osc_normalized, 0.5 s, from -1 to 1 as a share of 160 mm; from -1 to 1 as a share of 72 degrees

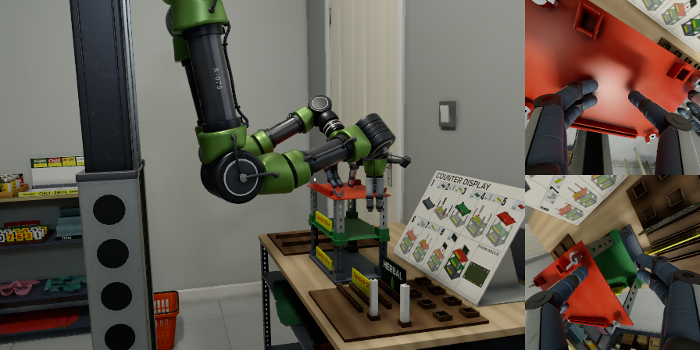R 525 18 242, 19 39 -90, -41 -80 -44, 65, tips 0 -42 145, 12 40 146, -12 40 147. L 498 179 258, 6 -14 -99, 34 -93 16, 41, tips 0 30 145, 12 -27 146, -12 -28 146. Base. Camera 23 -1069 474, 18 97 -14, 98 -19 -3

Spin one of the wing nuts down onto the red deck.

[0.005, 0.001, -0.016, 0.000, 0.000, 0.000, -0.03, 0.000, 0.000, 0.000, 0.000, 0.000, 0.000, 0.000, 0.000, 0.000, -0.004, -0.001, 0.005, 0.000, 0.000, 0.000, 0.18, 0.000, 0.000, 0.000, 0.000, -0.014, -0.004, 0.000, -0.015, 0.004, 0.000, 0.000, 0.000]
